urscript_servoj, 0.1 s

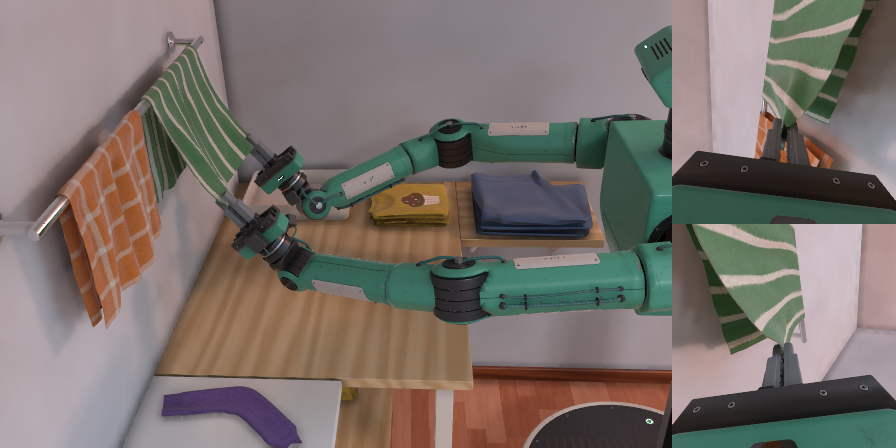R joints 86 15 -101 46 -63 -68 57, 923 -177 1142, 64 -2 77, -77 0 64, 2. L joints 86 4 -106 38 -58 -70 57, 921 79 1133, 64 -1 77, 77 -1 -64, 8. Torso joints 528. Base. Camera 553 1287 1807, 11 -85 -51, -99 -9 -6
servoj([1.5045, 0.2698, -1.7680, 0.7974, -1.0971, -1.1808, 1.0034]) # right
rq_move(250) # right
servoj([1.5076, 0.0757, -1.8549, 0.6636, -1.0124, -1.2153, 0.9863]) # left
rq_move(236) # left
set_torso([0.528])
set_base([0.000, 0.000, 0.0000])

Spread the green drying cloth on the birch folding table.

servoj([1.5233, 0.3341, -1.7487, 0.9368, -1.0527, -1.1649, 0.9128]) # right
rq_move(255) # right
servoj([1.5374, 0.1475, -1.8318, 0.8250, -0.9704, -1.2096, 0.8877]) # left
rq_move(244) # left
